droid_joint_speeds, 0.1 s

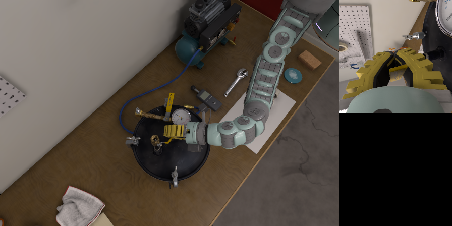R joints -48 22 -7 12 -72 -28 -36, 712 326 441, 90 -25 -35, -38 -7 -92, 0. Torso joints 841. Camera 735 534 1112, -4 -38 -92, -99 10 0

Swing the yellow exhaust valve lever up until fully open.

[0.11, 0.02, -0.06, -0.01, -0.03, 0.01, -0.77, 1.00, 0.000]
